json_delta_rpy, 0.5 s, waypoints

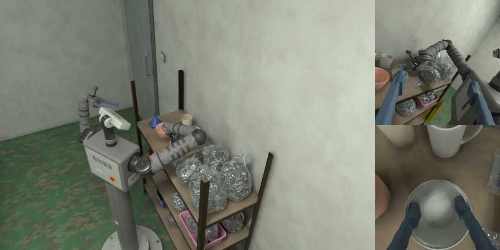R 527 -138 1001, 44 -2 -90, -5 -100 0, 70. L 294 266 1312, 15 -99 -7, -93 -16 32, 124. Camera -844 -1090 2480, 67 42 -62, 54 -84 1

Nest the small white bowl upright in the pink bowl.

{"right": {"position": {"x": 11.3, "y": 31.4, "z": 64.1}, "rotation": {"roll": 0.1, "pitch": 0.0, "yaw": 3.3}, "grip": 0.61}, "left": {"position": {"x": 0.1, "y": -0.1, "z": -0.1}}}
